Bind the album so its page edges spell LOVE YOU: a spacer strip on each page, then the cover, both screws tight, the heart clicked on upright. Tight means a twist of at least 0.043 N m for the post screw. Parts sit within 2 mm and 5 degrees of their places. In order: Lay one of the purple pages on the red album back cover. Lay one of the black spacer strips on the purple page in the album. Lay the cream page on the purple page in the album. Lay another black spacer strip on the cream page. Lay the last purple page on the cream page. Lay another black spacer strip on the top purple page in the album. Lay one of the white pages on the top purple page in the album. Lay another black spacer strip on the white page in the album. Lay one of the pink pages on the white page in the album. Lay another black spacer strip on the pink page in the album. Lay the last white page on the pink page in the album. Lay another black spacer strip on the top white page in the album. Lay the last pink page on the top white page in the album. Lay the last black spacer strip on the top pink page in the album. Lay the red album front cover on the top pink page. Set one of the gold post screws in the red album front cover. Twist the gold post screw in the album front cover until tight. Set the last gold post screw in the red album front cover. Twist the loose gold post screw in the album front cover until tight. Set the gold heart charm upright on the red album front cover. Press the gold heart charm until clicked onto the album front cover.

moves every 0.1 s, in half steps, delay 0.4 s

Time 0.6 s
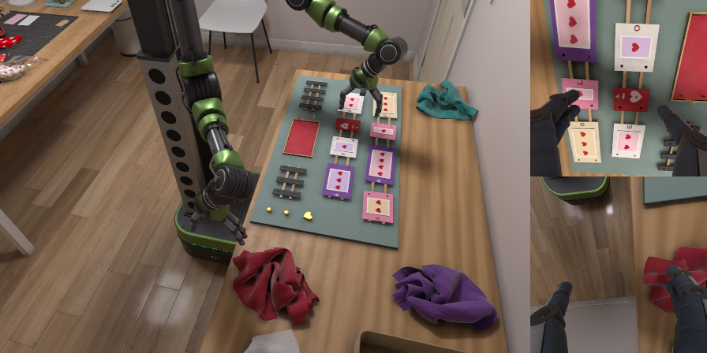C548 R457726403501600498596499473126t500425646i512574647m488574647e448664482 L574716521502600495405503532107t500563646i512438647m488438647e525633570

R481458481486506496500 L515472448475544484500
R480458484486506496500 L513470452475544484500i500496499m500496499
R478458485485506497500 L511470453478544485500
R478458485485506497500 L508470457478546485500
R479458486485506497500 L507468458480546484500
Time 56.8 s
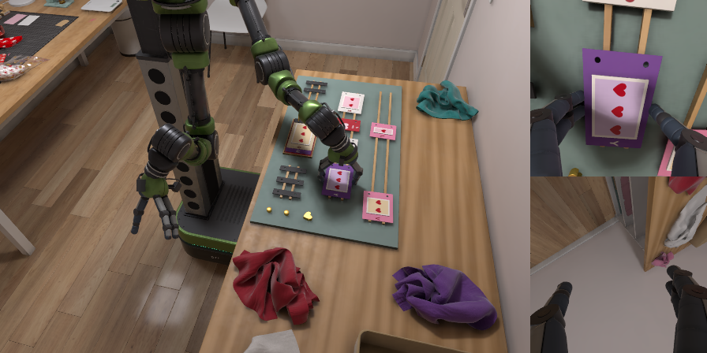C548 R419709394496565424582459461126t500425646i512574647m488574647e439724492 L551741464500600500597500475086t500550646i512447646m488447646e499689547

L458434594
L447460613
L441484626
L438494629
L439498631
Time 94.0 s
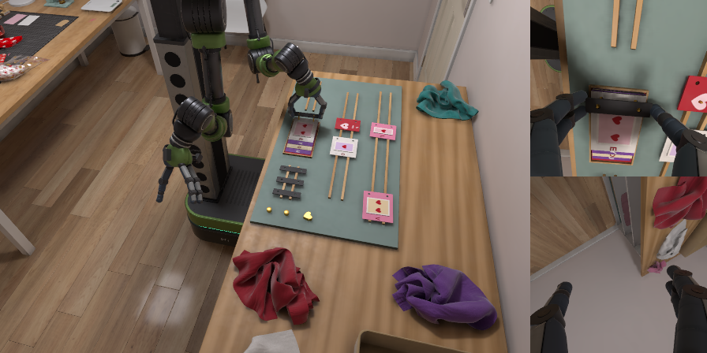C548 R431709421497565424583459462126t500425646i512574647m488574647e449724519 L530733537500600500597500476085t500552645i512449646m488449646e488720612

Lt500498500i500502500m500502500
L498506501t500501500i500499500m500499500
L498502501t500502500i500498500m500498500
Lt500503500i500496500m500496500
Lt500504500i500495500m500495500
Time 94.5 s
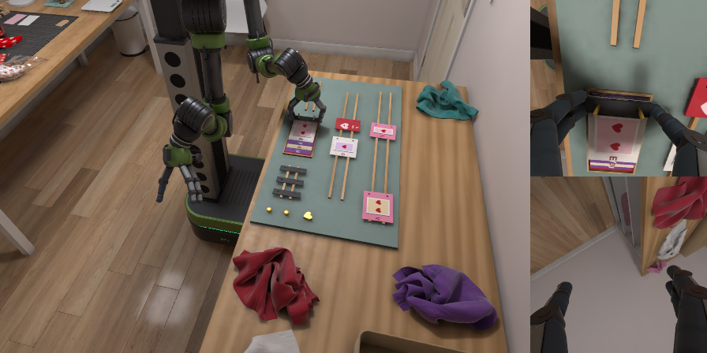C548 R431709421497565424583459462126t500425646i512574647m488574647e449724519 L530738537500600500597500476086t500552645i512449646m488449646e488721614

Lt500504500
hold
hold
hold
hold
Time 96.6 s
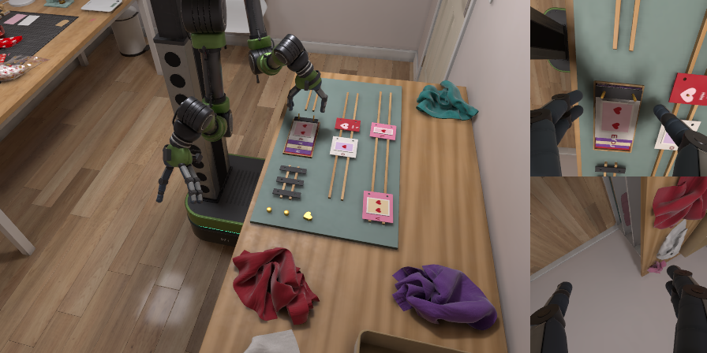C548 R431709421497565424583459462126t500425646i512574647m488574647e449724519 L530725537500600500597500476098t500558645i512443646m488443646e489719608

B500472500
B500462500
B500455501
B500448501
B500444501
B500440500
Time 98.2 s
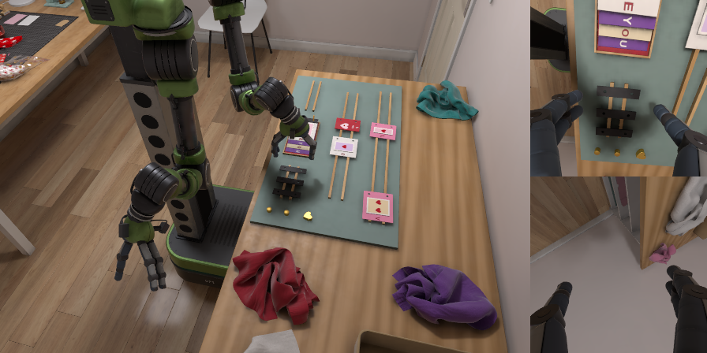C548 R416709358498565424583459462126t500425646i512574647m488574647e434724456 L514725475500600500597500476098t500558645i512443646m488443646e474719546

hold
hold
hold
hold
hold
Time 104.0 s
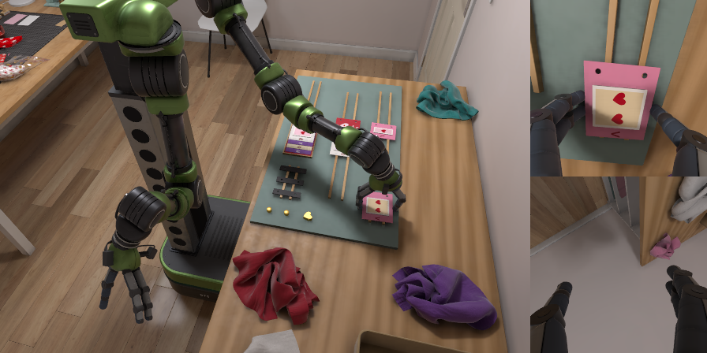C548 R412709343498565424583459462126t500425646i512574647m488574647e430724441 L577742435499600500598500479086t500551645i512448646m488448646e505687506

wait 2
L499484503
L497466504
L495436507
L489414517
L476402540
L461408568500502500500
L444434597
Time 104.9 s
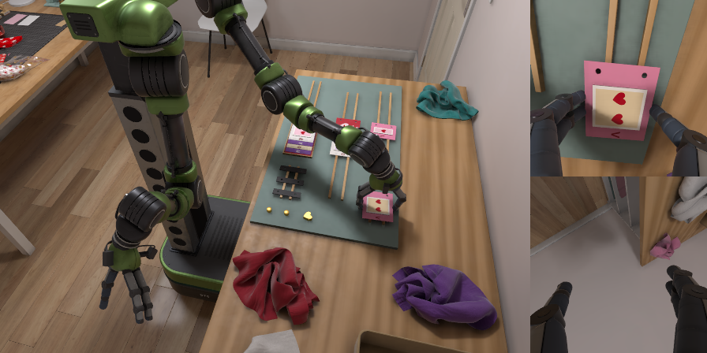C548 R412709343498565424583459462126t500425646i512574647m488574647e430725441 L577740435500600500598500479085t500551645i512448647m488448646e505687506

L431462615
L425484625
L422494628
L421498631502502504500
L421500631
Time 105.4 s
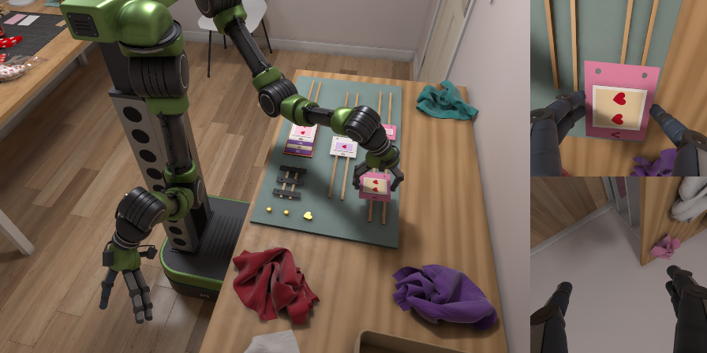C548 R412709343498565424583459462126t500425646i512574647m488574647e430724441 L572724443500600499598499478085t500551645i512448647m488449646e502694511

L421500631
L421500631
L421502631503502501500
L421502631
L423502630
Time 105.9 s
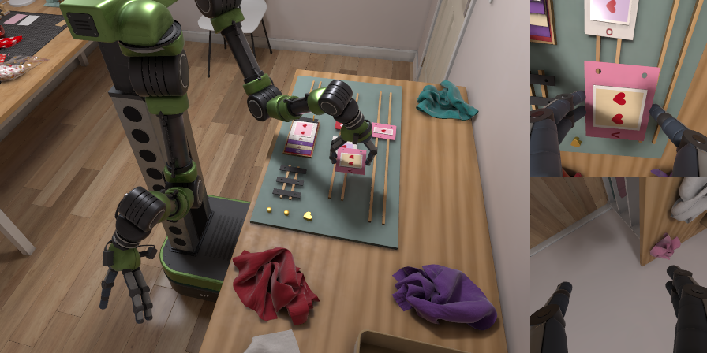C548 R412709343498565424583459462126t500425646i512574647m488574647e430724441 L557721468500600499597500477085t500551645i512448647m488449646e491711527

L423500630501502502500
L424502627
L427508624
L435520608
L445532589
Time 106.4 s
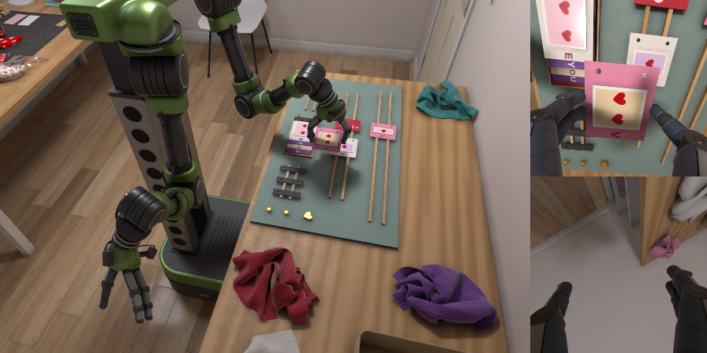C548 R412709343498565424583459462126t500425646i512574647m488574647e430724441 L542722493500600499597500476085t500551645i512448647m488449646e478721545

L462538562
L478540536501502502500
L490528519
hold
hold
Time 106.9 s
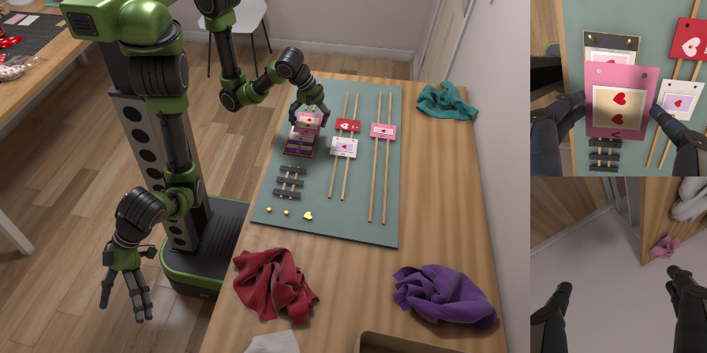C548 R412708343498565424583459462126t500425646i512574647m488574647e430724441 L528724516499600499597500476085t500551645i512448647m488449646e462726561

L498502501
hold
hold
L502500512502498499500
L504502525504498500500
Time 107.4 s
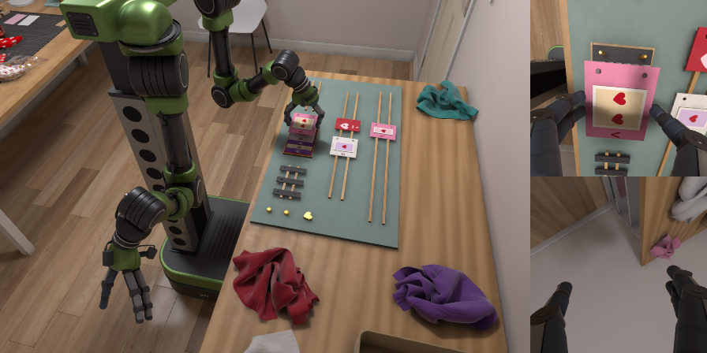C548 R412709343498565424583459462126t500425646i512574647m488574647e430724441 L526729521499600500597501475085t500551645i512448647m488449646e456726567

L506502533
L505504531504500500500
L505504522
L503506514
L501508506
L500510504
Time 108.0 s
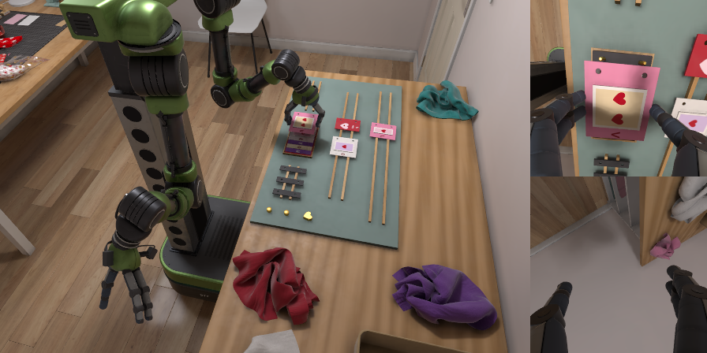C548 R412709343498565424583459462126t500425646i512574647m488574647e430724441 L526730523498600502597502475085t500551645i512448647m488449646e455726567

L499510503
L499510503
Lt500490501i500507500
hold
hold
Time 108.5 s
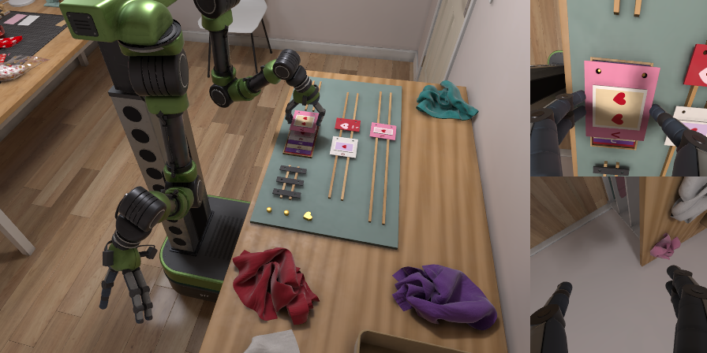C548 R412709343498565424583459462126t500425646i512574647m488574647e430724441 L527731526499600503597502475085t500551645i512448647m488449646e453726568

hold
L498506501
L498512501
L499518503
L499518503
L499518503
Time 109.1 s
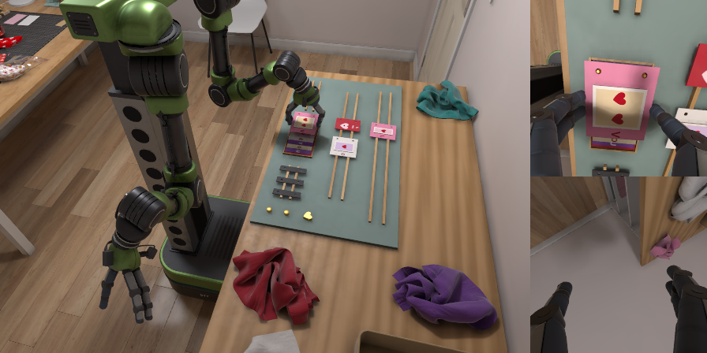C548 R412709343498565424583459462126t500425646i512574647m488574647e430724441 L527733526499600503597502475085t500551646i512449647m488449646e453726569

L497518504t500492500i500505500m500507500
Lt500497500i500502500m500502500
L499508503t500501500i500499500m500499500
Lt500502500i500498500m500498500
Lt500503500i500497500m500497500
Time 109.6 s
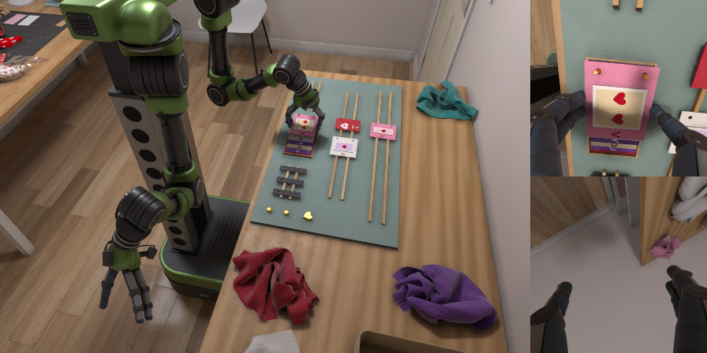C548 R412709343498565424583459462126t500425646i512574647m488574647e430724441 L527736526499600503597502475085t500551646i512449646m488449646e451726570

Lt500504500i500496500m500496500
L498498501t500505500m500496500
hold
Lt500502500m500499500
hold
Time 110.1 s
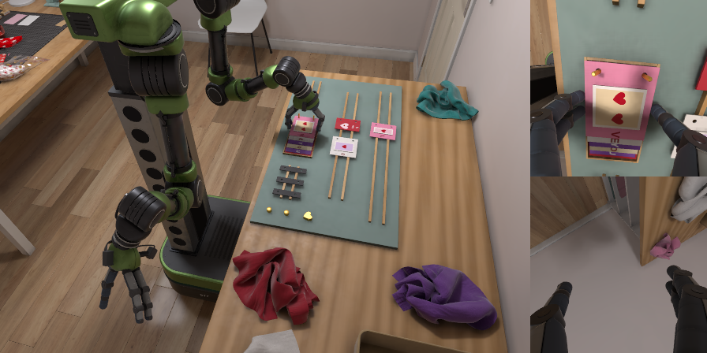C548 R412709343498565424583459462126t500425646i512574647m488574647e430724441 L527738526499600503597502475090t500553646i512446646m488446646e450726571

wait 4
L499478503
L499458503
L499434503
L498428501
L498442501
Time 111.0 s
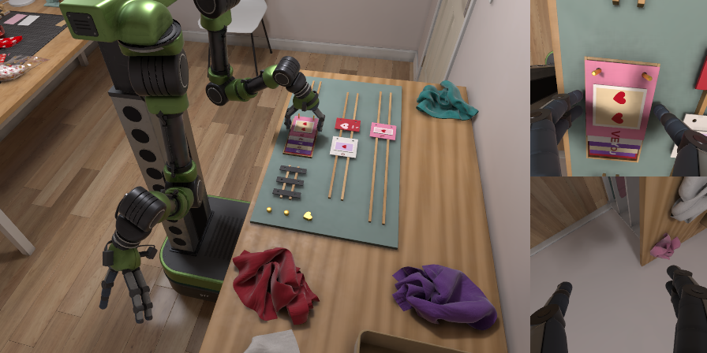C548 R412709343498565424583459462126t500425646i512574647m488574647e430724441 L527737526499600503597502475098t500558646i512443646m488443646e450726571

hold
hold
hold
hold
hold
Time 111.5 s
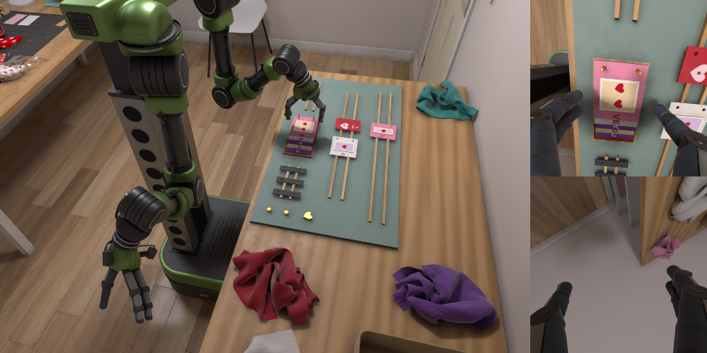C548 R412709343498565424583459462126t500425646i512574647m488574647e430724441 L527726526499600503597502475098t500558646i512443646m488443646e456726566

B500504500
B500516500
B501533500
B501547500
B501553500
B500551500
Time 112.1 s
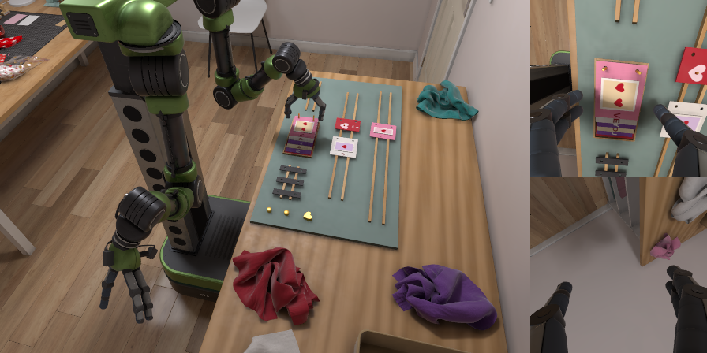C548 R412709343498566424583459462126t500425646i512574647m488574647e430724441 L527725526499600503597502475098t500558646i512443646m488443646e458726566

B501541500
B500524500
hold
hold
hold
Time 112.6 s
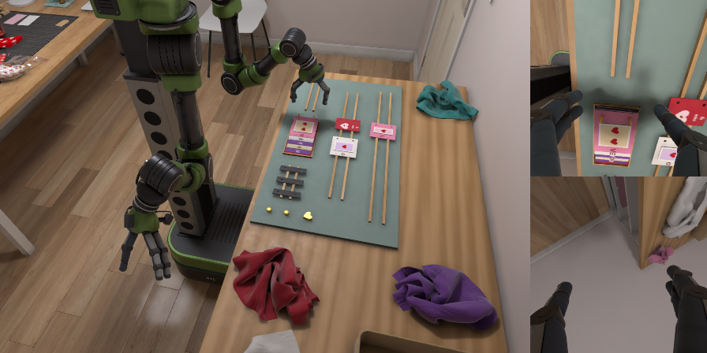C548 R419707369498565424583459463126t500425646i512574647m488574647e436725463 L534726552498600502597502475098t500558646i512443646m488443646e463726587

hold
hold
hold
hold
hold
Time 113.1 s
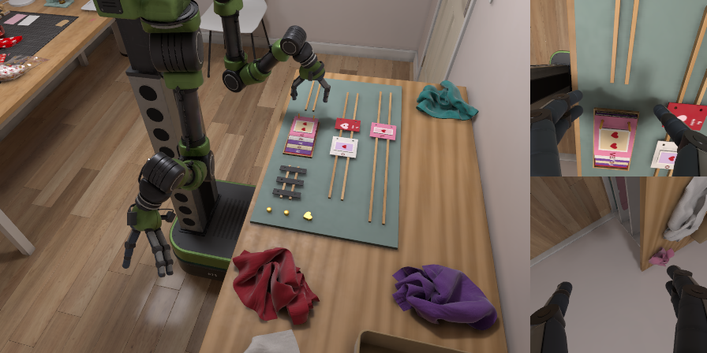C548 R419709369498566425583459462126t500425646i512574647m488574647e437724468 L534725552499600503597502475098t500558646i512443646m488443646e465726593

hold
hold
hold
hold
L494490485t500502500i500498500m500499500
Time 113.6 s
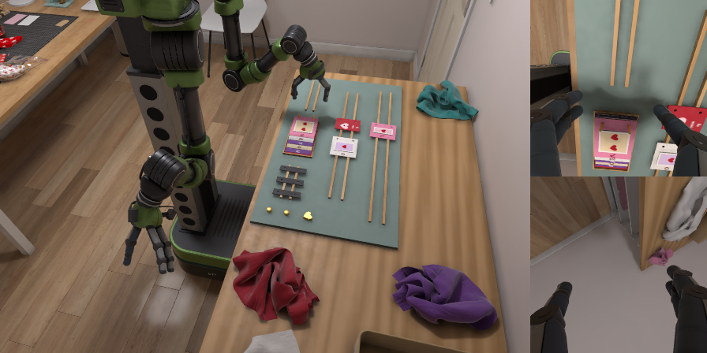C548 R419708371498565424583459462126t500425646i512574647m488574647e437724468 L534725554499600503597502475098t500558646i512443646m488443646e465726593

L488482464
L479480430
L474484401
L467490380497500499500
L463494368
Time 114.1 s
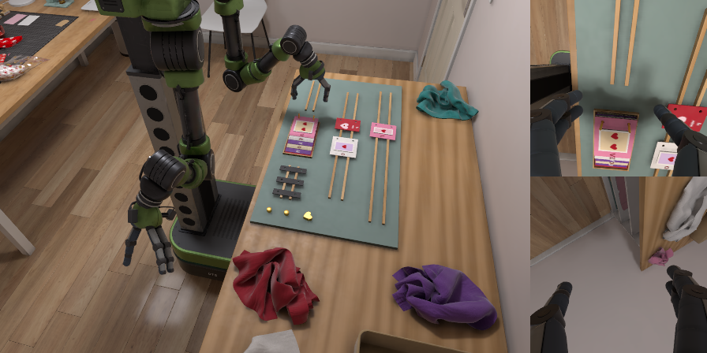C548 R419708371498565424583459462126t500425646i512574647m488574647e437724468 L534725552499600503597502475099t500559646i512443647m488443646e465726593

L461498365
L462498362
L462498362497500499500
L462498362
L462498362
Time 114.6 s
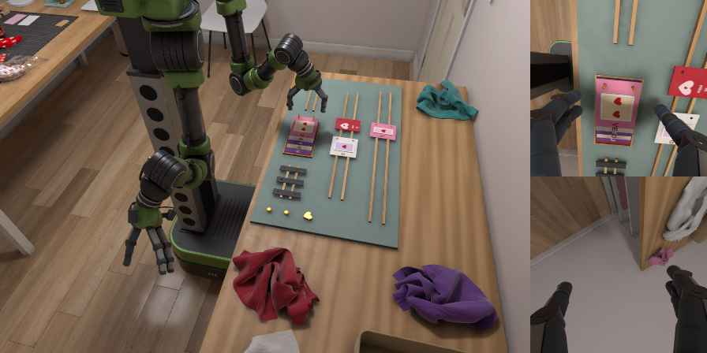C548 R419709370498565424583459462126t500425646i512574647m488574647e437724468 L528722531499600502597501475100t500560646i512442647m488442646e472725585

L462500362
L461506365496500500500
L462514371
L467526389
L475536412497500499500
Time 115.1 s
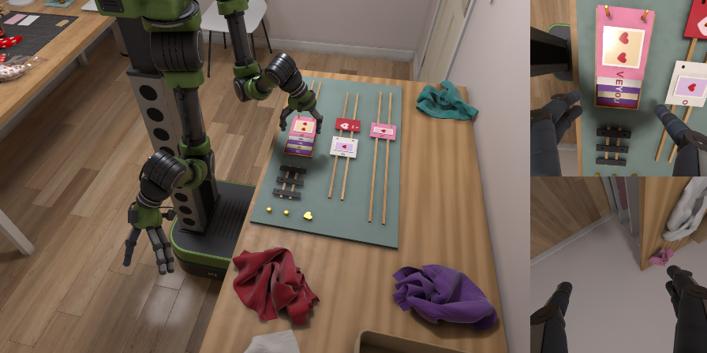C548 R419709370498565424583459462126t500425646i512574647m488574647e437724468 L521722503500600502597501475100t500560646i512442647m488442646e476722568

L483542441
L490540467
L495528487
hold
L498504501
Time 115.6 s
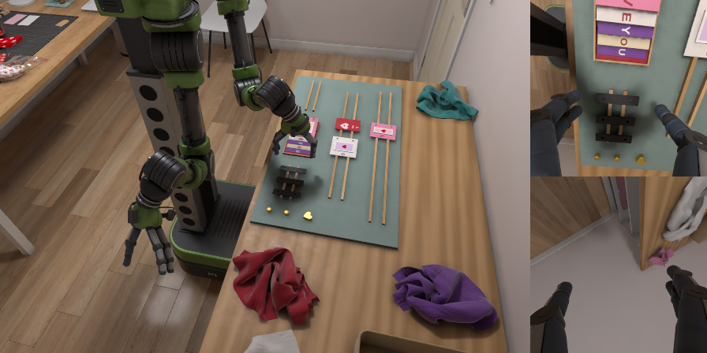C548 R419709370498565424583459462126t500425646i512574647m488574647e437724468 L515727479500600501597500476101t500560646i512442647m488442646e477717554

hold
hold
L497512504
L497526504
L497538504
L499542503497500499500
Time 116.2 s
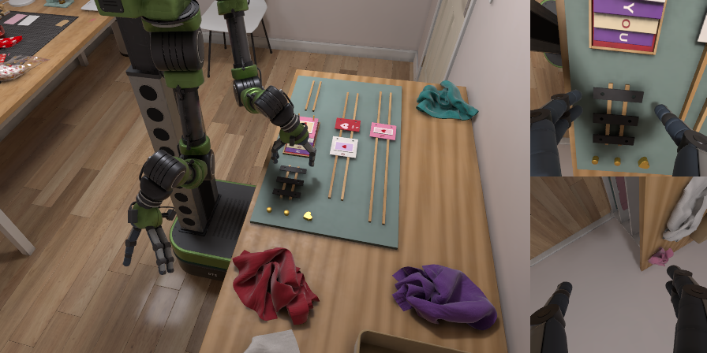C548 R419709370498565424583459462126t500425646i512574647m488574647e437724468 L514731476500600500597500476101t500560646i512442647m488442646e476717553

L499540503
L499534503
L499526503
L499518503
hold
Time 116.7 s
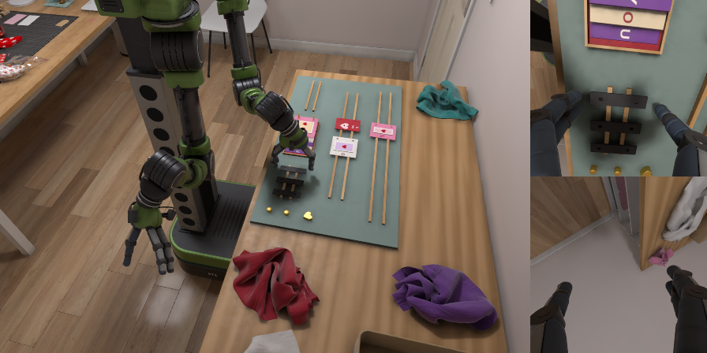C548 R419709370498565424583459462126t500425646i512574647m488574647e437724468 L514737476500600500597500476101t500560646i512442647m488442646e475718556

hold
Lt500496500i500505500m500505500
Lt500489500i500506500m500506500
Lt500490500m500506500
Lt500496500i500507501m500506501
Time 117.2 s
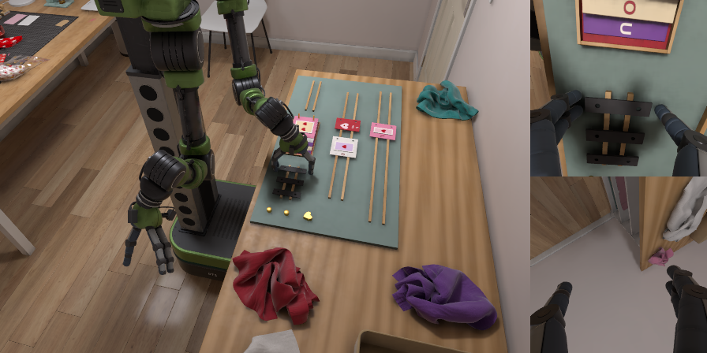C548 R419709370498565424583459462126t500425646i512574647m488574647e437724468 L514742476500600499597500475101t500560646i512441646m488442646e475719558

Li500507501m500502501
hold
Lm500501500
Lt500498500i500502500m500502500
Lt500494500i500504500m500505500
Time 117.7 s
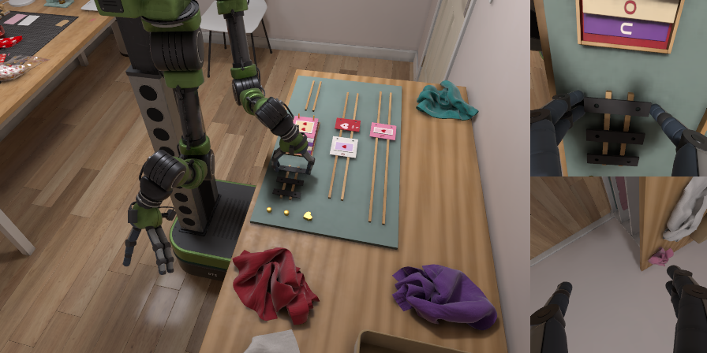C548 R419709370498565424583459462126t500425646i512574647m488574647e437724468 L514742476500600499597500475089t500552646i512445646m488446646e475719558

Lt500490500i500507501m500508501
Li500508501
Lt500491500i500510501m500510501
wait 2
L499488503
L499472503
L501444506
L501424515
L509412538
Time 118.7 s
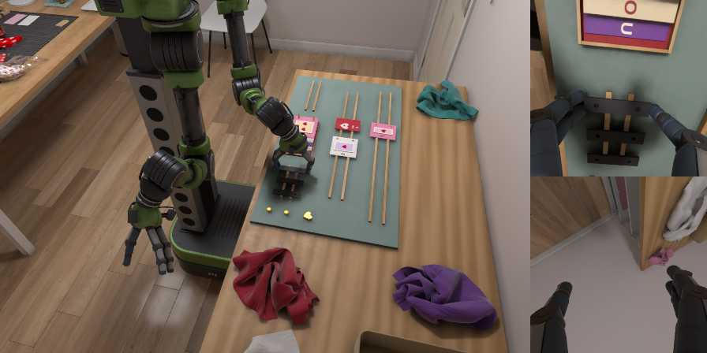C548 R419709370498565424583459462126t500425646i512574647m488574647e437724468 L514742476499600499597500475086t500550645i512447646m488447647e475719558

L513414565
L524434594
L528460614
L532482627
L532492632
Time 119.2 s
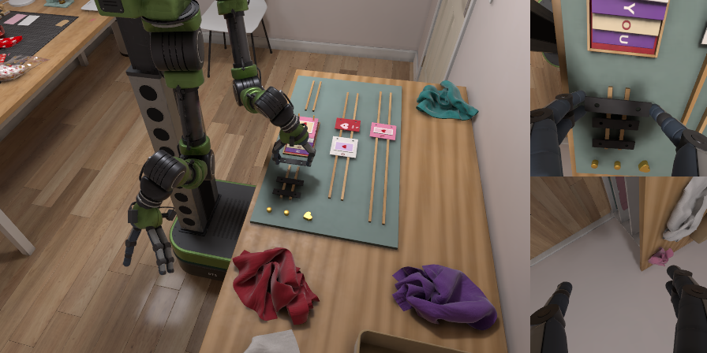C548 R419709370498565424583459462126t500425646i512574647m488574647e437724468 L515732478500600499597499476085t500550645i512448647m488448647e476718556

L533498634503500501500
L533500634
L531502630
L530506624
L526514611
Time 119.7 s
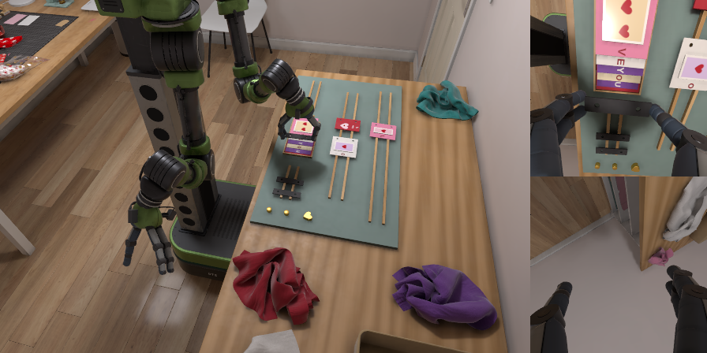C548 R419708371498565424583459462126t500425646i512574647m488574647e437724468 L520723499500600499597499475085t500550645i512448647m488448647e476721566

L522522590
L514528562
L509530538
L502522521
L501512511
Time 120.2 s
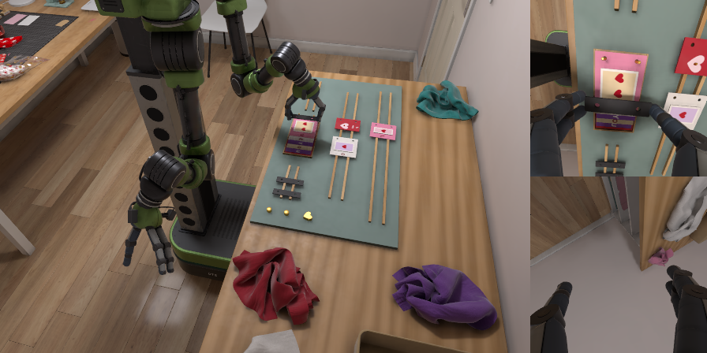C548 R419709370498565424583459462126t500425646i512574647m488574647e437724468 L527724525500600500597500475085t500550645i512448647m488448647e473725582

hold
hold
L498500501
hold
hold
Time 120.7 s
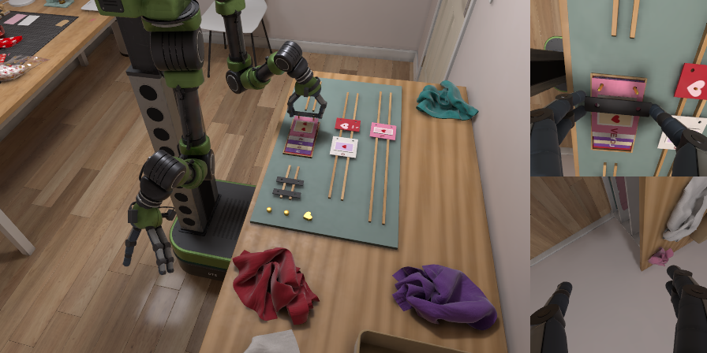C548 R419709370498565424583459462126t500425646i512574647m488574647e437724468 L529729533500600500597500475085t500550645i512448647m488448647e468726589

L501500511
L503502519499498503500
L504506525
L503508523
L500508518
L499508512
L499508507
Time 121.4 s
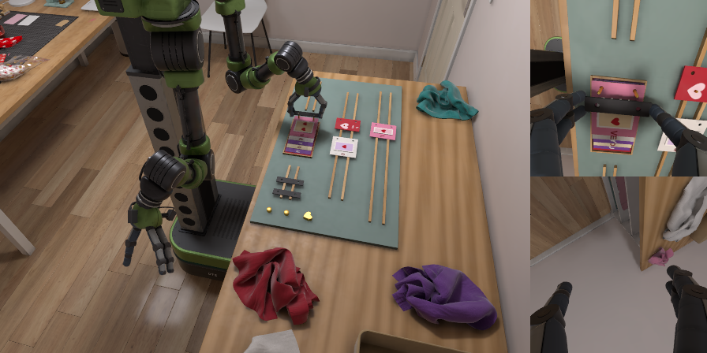C548 R419709370498565424583459462126t500425646i512574647m488574647e437724468 L529729534499600500597501476085t500550645i512448647m488448647e468726590

L500510504
L499510503
L499510503
hold
L499504503
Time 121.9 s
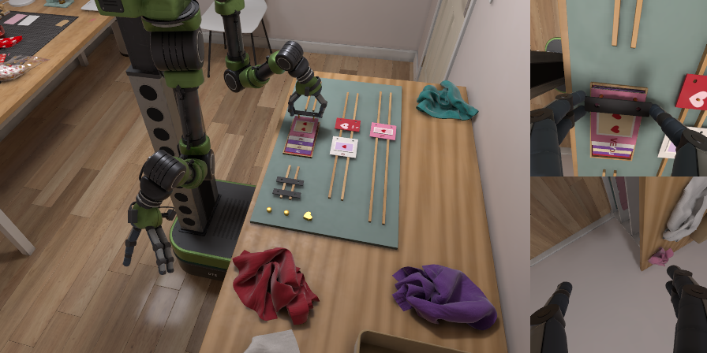C548 R419709370498565424583459462126t500425646i512574647m488574647e437724468 L530731537498600500597501476085t500550645i512448647m488448647e466726592

hold
hold
hold
L499504503
L498510501
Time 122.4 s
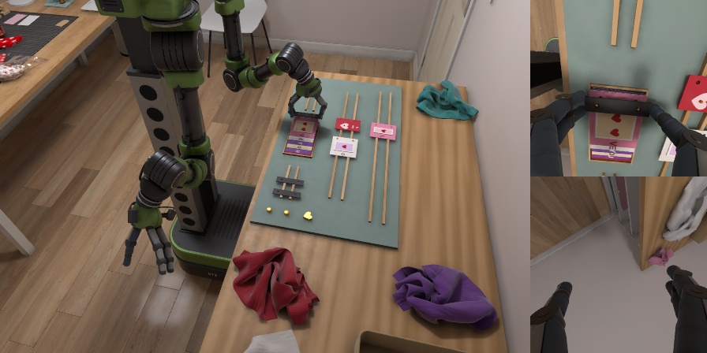C548 R419709370498565424583459462126t500425646i512574647m488574647e437724468 L530733537499600500597501476085t500550645i512448647m488448647e465726592

L498514501
L498516501
L499516503500500500500
L499516503t500492500i500506500m500506500
Lt500497500i500502500m500502500
L499506503t500501500i500499500m500499500
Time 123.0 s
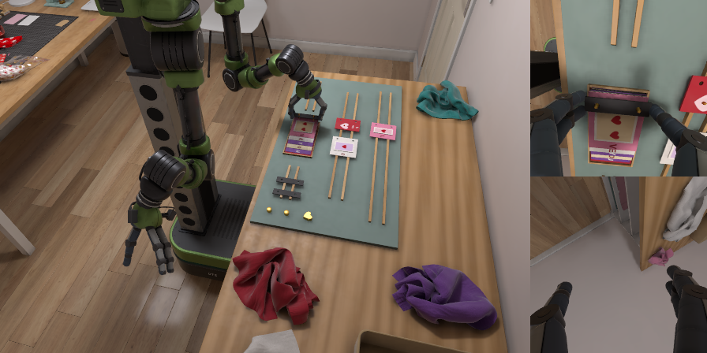C548 R419709370498565424583459462126t500425646i512574647m488574647e437724468 L530734537498600500597502476085t500550645i512448647m488448647e465726593

Lt500502500i500498500m500498500
Lt500503500i500497500m500497500
Lt500504500i500496500m500496500
Lt500506500m500496500
Li500499500m500499500
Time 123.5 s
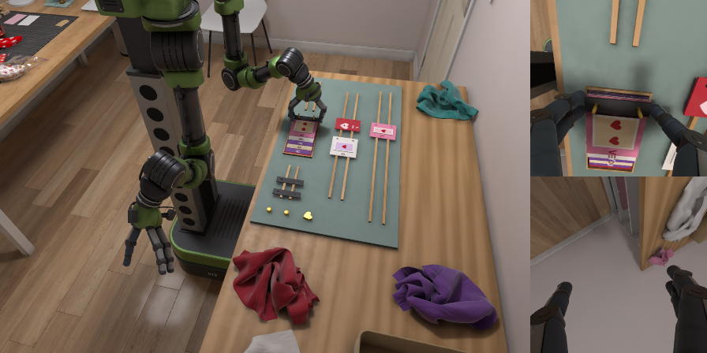C548 R419709370498565424583459462126t500425646i512574647m488574647e437724468 L530737537498600500597502476088t500552645i512447647m488447647e463726594

hold
Lt500501500
hold
hold
hold
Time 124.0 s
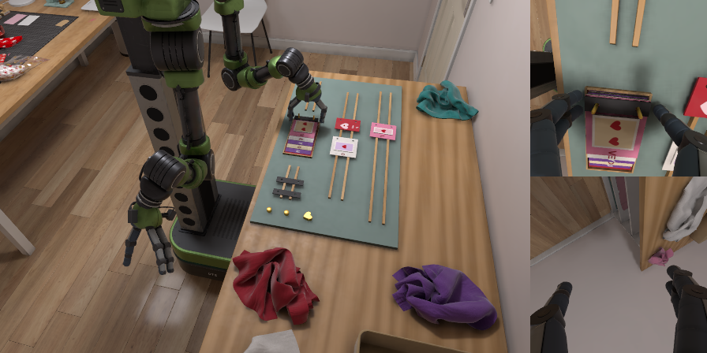C548 R419709370498565424583459462126t500425646i512574647m488574647e437724468 L530737537498600500597502476098t500558645i512443647m488443647e463726594

hold
L498478501t500501500i500498500m500498500
L502456499
L514432484t500501500
L533424463
L554436434
L574456412
L584478398
L591490392499502498500
L589500393
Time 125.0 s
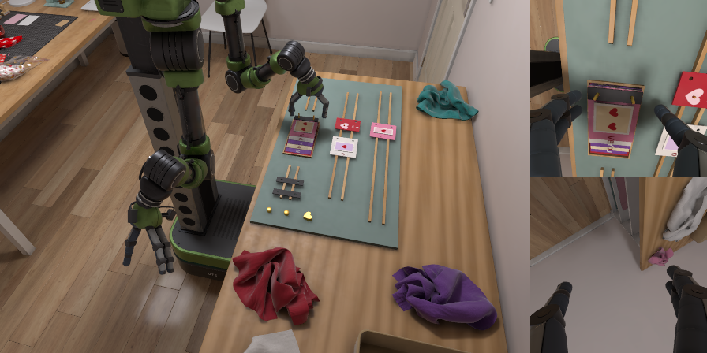C548 R419708371498565424583459462126t500425646i512574647m488574647e437724468 L532729535498600500597501476100t500559645i512442647m488442647e469726588

L586508397
L575522409
L562532425
L541540449498500496500
L525540469
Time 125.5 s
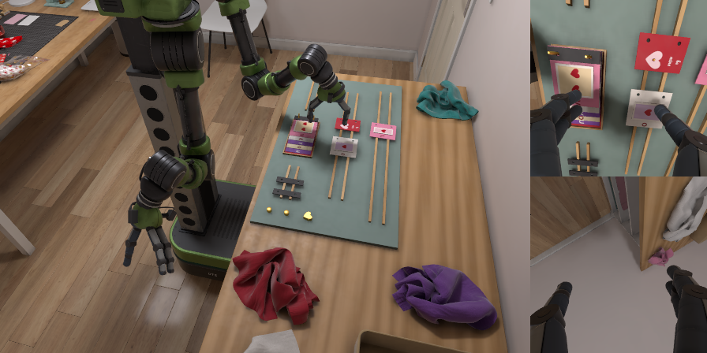C548 R419709370498565424583459462126t500425646i512574647m488574647e437724468 L548723515498600500597502476100t500559645i512442647m488442647e486720569

L509528486
L503516496
hold
hold
hold
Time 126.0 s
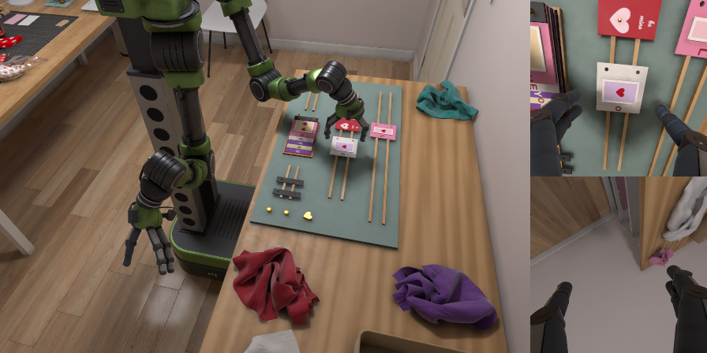C548 R419709370498565424583459462126t500425646i512574647m488574647e437724468 L560729500499600500597501475100t500559645i512442647m488442647e493716561

hold
L497510504
L496524505
L494536505
L496542505
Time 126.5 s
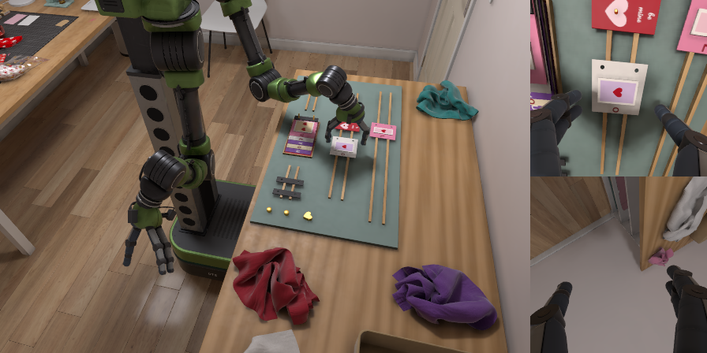C548 R419709370498565424583459462126t500425646i512574647m488574647e437724468 L561732500500600500597500475100t500559645i512442647m488442647e493716561

L497540504
L497536504
L499524503
L499516503
hold
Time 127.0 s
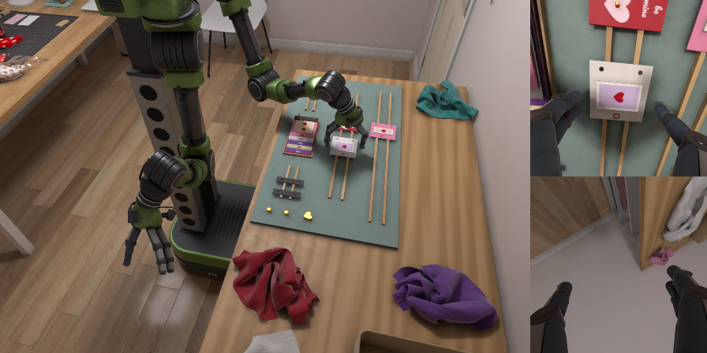C548 R419709370498565424583459462126t500425646i512574647m488574647e437724468 L560737500500600500597500475100t500559645i512442647m488442647e491717563

hold
hold
Lt500495500i500504500m500504500
Li500510500m500510500
Lt500495500i500510500m500510500
